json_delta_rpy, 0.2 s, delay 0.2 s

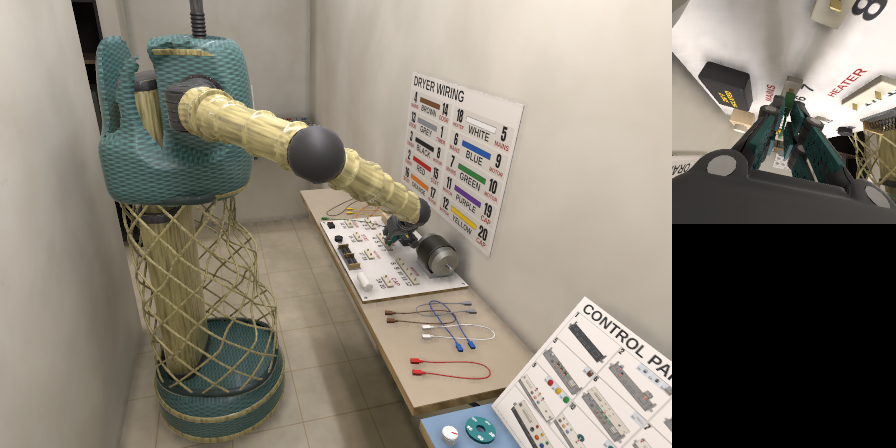R 672 -152 916, -17 69 -70, -97 -25 -1, 11. Base. Camera 442 -1426 1589, 3 89 -45, 100 -2 3

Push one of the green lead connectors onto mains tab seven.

{"arm": {"position": {"x": -0.5, "y": 1.0, "z": -4.8}, "grip": 0.02}}
